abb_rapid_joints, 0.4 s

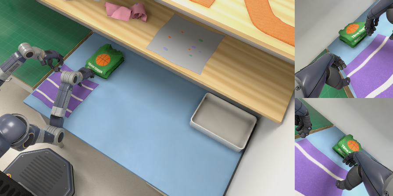R joints -10 30 -7 84 -1 -72 11, 591 -67 870, 7 7 -100, 99 12 8, 62, tips 15 8 124, 21 85 125, 4 85 125, -12 84 122, -28 84 109. L joints 22 33 -36 87 21 -74 6, 579 131 873, 1 -7 -100, -97 24 -3, 33, tips 15 -23 124, 21 -71 125, 4 -71 125, -13 -71 122, -27 -74 109. Torso joints 580. Base. Camera -28 -826 2224, 46 24 -86, 54 -84 6
T_ROB_R: MoveAbsJ [-9.8,29.5,-6.9,84.4,-0.8,-72.4,11.5], vmax, fine, tool0;
T_ROB_R: g_MoveTo 61.9;
T_ROB_R: Set_thumb [14.8,8.2,124.4];
T_ROB_R: Set_index [20.5,84.8,125.3];
T_ROB_R: Set_middle [4.0,85.3,125.3];
T_ROB_R: Set_ring [-12.3,83.7,121.6];
T_ROB_R: Set_little [-27.6,84.1,109.0];
T_ROB_L: MoveAbsJ [22.0,33.0,-36.3,87.3,20.6,-74.5,5.7], vmax, fine, tool0;
T_ROB_L: g_MoveTo 32.9;
T_ROB_L: Set_thumb [15.0,-22.9,124.3];
T_ROB_L: Set_index [20.9,-70.6,125.3];
T_ROB_L: Set_middle [4.2,-70.8,124.8];
T_ROB_L: Set_ring [-12.6,-71.4,121.8];
T_ROB_L: Set_little [-27.2,-73.9,109.4];
Set_torso [579.8];
Set_base [0.0,0.0,0.0];

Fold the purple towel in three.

T_ROB_R: MoveAbsJ [-8.7,31.4,-6.1,78.9,2.1,-70.3,8.9], vmax, fine, tool0;
T_ROB_R: g_MoveTo 46.1;
T_ROB_R: Set_thumb [14.7,17.5,124.4];
T_ROB_R: Set_index [20.5,76.5,125.3];
T_ROB_R: Set_middle [4.1,77.2,125.3];
T_ROB_R: Set_ring [-12.3,75.5,121.6];
T_ROB_R: Set_little [-27.6,76.2,109.1];
T_ROB_L: MoveAbsJ [17.6,34.6,-36.2,81.0,17.6,-69.8,11.3], vmax, fine, tool0;
T_ROB_L: g_MoveTo 32.6;
T_ROB_L: Set_thumb [14.9,-23.1,124.3];
T_ROB_L: Set_index [20.9,-70.5,125.3];
T_ROB_L: Set_middle [4.1,-70.9,124.8];
T_ROB_L: Set_ring [-12.6,-71.3,121.8];
T_ROB_L: Set_little [-27.0,-73.7,109.4];
Set_base [0.1,-0.2,0.0];
